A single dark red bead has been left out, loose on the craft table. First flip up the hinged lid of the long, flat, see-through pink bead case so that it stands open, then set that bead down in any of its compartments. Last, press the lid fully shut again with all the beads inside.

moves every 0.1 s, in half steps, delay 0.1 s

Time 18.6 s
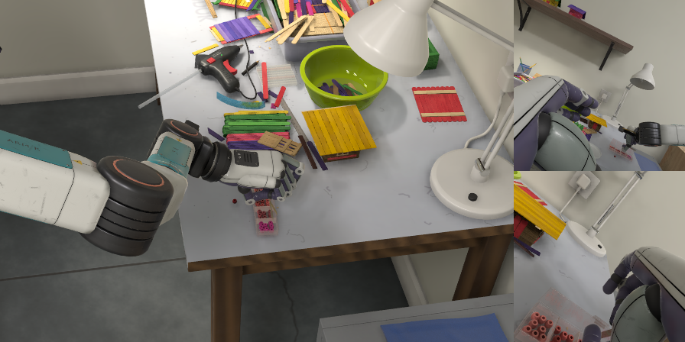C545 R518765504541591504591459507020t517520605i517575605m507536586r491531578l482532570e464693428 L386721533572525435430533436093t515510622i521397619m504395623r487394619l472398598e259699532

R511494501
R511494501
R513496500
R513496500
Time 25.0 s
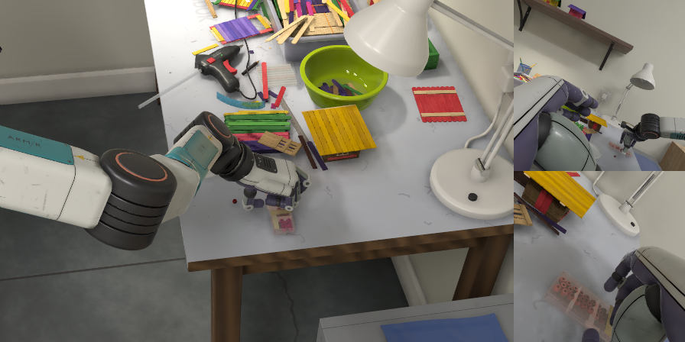C545 R518773504513599502598487515025t516517607i516579605m506536587r491532578l482532570e465690429 L386721533572526435430533436093t515510622i521397619m504395623r487394619l472398598e259699532

R502522499499500502500
hold
R496504499501500502500
R498504499
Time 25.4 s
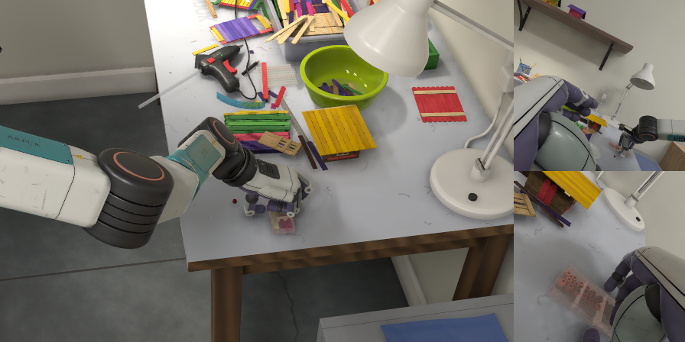C545 R518776504511599501598489515025t516517606i516579605m506536587r491532578l482532570e464692431 L386721533572525435430533436093t515510622i521397619m504395623r487394619l472398598e259699532

hold
Rt501501500i500499500
Rt501504498i500496500 L502498499
hold
Rt501504498i501495500
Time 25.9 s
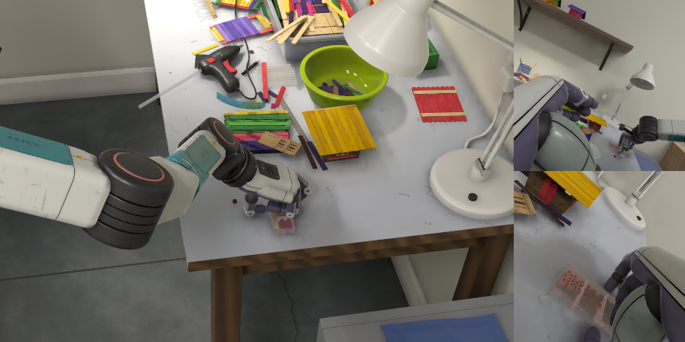C545 R518776504511599502598489515021t516520605i516577605m506536587r491532578l482532570e464692430 L386721533572525435430533436093t515510622i521397619m504395623r487394619l472398598e259699532

Rt501504499i501495500 L500500500
Rt501505500i501495500
R500498500t500501500i500499499
Rt500503499i500497498m500499498r500499498l501500499
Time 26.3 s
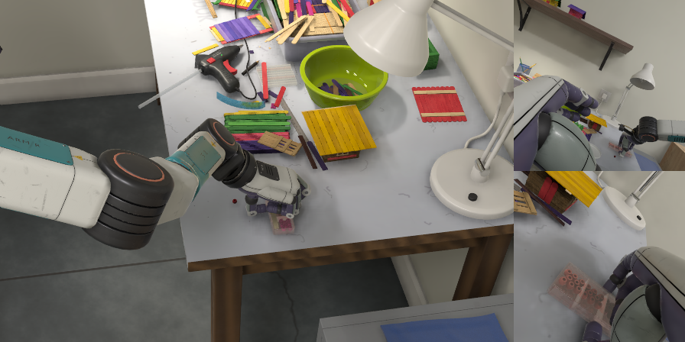C545 R518776504511599502598489515016t517523604i517573606m506536587r491532578l482532570e464692430 L386721533572525435430533436093t515510622i521397619m504395623r487394619l472398598e259699532

Rt500505498i500494497m500498496r500499496l501499496
Ri501494498l502499496
Rt501506498i501494498m500498496r500499496l502499496
R500490500m500498496r500499496l502500496
